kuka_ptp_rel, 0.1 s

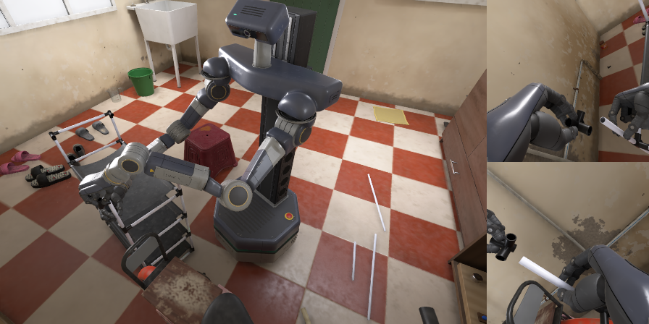R joints 31 44 -55 41 138 -50 -21, 656 -100 646, 3 100 -3, 100 -3 -2, 7, tips 16 35 124, 24 57 125, 6 57 125, -11 43 56, -22 42 51. L joints 1 71 -44 60 43 -64 -2, 675 -59 785, 23 -9 -97, -73 64 -23, 6, tips 15 -35 124, 24 -56 125, 5 -55 125, -10 -43 56, -22 -42 51. Torso joints 315. Base. Camera 667 600 1392, -50 -55 -67, -74 67 1

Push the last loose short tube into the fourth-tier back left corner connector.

R: GRIP(0.0)
L: PTP_REL {A1 -2.24, A2 1.96, A3 0.66, A4 -3.80, A5 2.07, A6 -2.05, A7 -0.80}
L: GRIP(0.0)
